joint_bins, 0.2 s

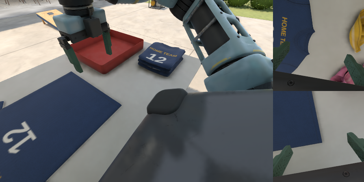R joints 154 48 -93 105 112 -102 59, 489 -237 180, 0 0 -100, 0 -100 0, 110. L joints 159 46 -98 92 113 -104 47, 527 275 213, 0 0 -100, 0 100 0, 110. Torso joints 249. Base. Head -55 48. Camera 207 -63 366, 38 -55 -74, -82 -57 0

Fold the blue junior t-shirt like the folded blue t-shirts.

128 128 128 128 128 128 128 255 128 128 128 128 128 128 128 255 128 139 140 123 128 128
